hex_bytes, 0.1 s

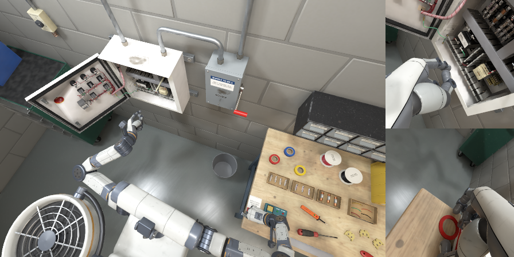R 234 1241 -25, 1 100 1, -93 1 37, 29, tips 16 16 107, 16 78 107, 6 44 74, -10 40 66, -21 39 60. L -309 885 444, 67 45 59, 73 -28 -62, 0, tips 33 -78 95, 29 -110 121, 5 -40 64, -10 -38 59, -22 -37 55. Camera 1238, -7 92 40, 100 8 0

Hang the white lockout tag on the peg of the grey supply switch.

800800808800800800B587F582C7F18027DF800800800800800800800800800800800800800800800800FFF800800800800800800800800800800800800800800800
